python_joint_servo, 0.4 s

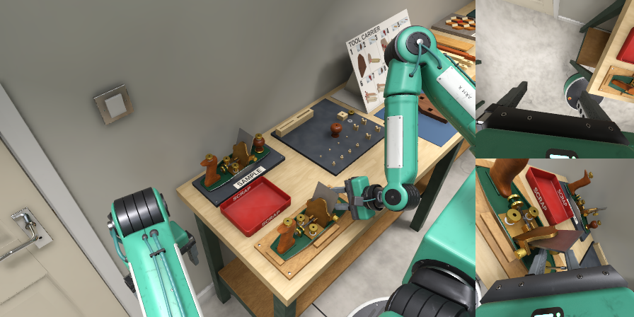R joints 125 1 -118 141 -133 85 75, 423 20 83, 82 16 -55, 57 -32 76, 34. L joints 161 73 -139 98 110 -108 20, 463 529 259, 0 0 -100, 0 -100 0, 110. Torso joints 508. Base. Camera 90 627 894, 56 -46 -69, -69 -72 -9
right.servo_j([2.177, 0.021, -2.065, 2.461, -2.325, 1.486, 1.305])
right.gripper.move(0.034)
left.servo_j([2.815, 1.271, -2.417, 1.712, 1.922, -1.893, 0.354])
left.gripper.move(0.110)
torso.move(0.508)
base.move(0.000, 0.000, 0.000)

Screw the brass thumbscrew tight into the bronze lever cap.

right.servo_j([2.175, 0.023, -2.061, 2.460, -2.320, 1.486, 1.306])
right.gripper.move(0.000)
base.move(0.000, 0.000, 0.001)
